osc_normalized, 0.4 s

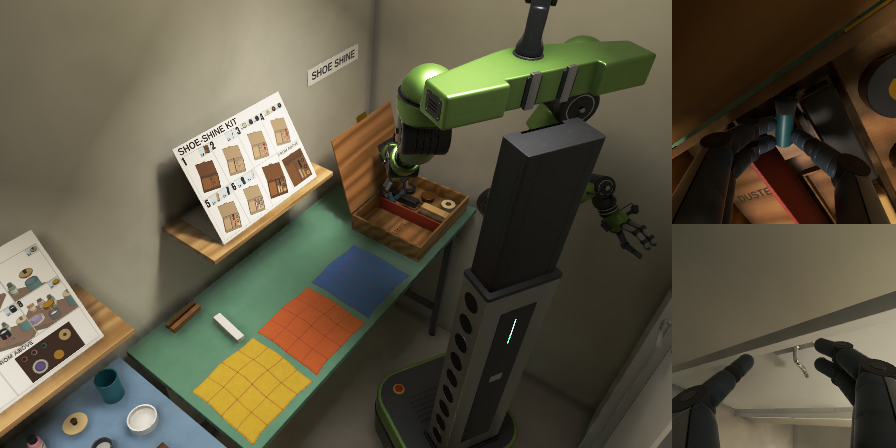R -139 -489 1092, -94 -16 -29, -32 27 91, 66, tips 0 -42 145, 12 41 147, -12 41 146. L 607 -19 894, 2 18 -98, -13 -97 -18, 14, tips 0 16 145, 12 -16 146, -12 -15 147. Base. Camera -888 859 2240, 70 -29 -66, -38 -92 0

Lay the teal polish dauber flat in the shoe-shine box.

[0.000, 0.000, 0.000, 0.000, 0.000, 0.000, -0.04, 0.000, 0.000, 0.000, 0.000, 0.000, 0.000, 0.000, 0.000, 0.000, -0.011, -0.006, 0.017, 0.000, 0.000, 0.000, 0.86, 0.000, 0.000, 0.000, 0.000, 0.006, -0.002, 0.000, 0.000, 0.000, 0.000, 0.000, 0.000]
